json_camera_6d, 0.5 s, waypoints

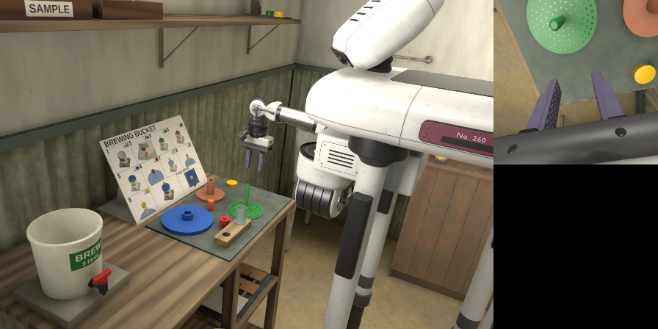R 28 6 1417, -8 92 39, -87 -26 42, 38. Base. Camera 722, 8 -92 -39
{"arm": {"position": [0.028, 0.006, 1.417], "rotation": [-0.484, 0.306, -0.820, -0.871, -0.256, 0.419], "gripper": 0.038}, "base": [0.000, 0.000, 0.000]}

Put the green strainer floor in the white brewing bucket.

{"arm": {"position": [0.014, 0.068, 1.412], "rotation": [-0.484, 0.306, -0.820, -0.872, -0.255, 0.419], "gripper": 0.038}, "base": [0.000, 0.000, 0.000]}
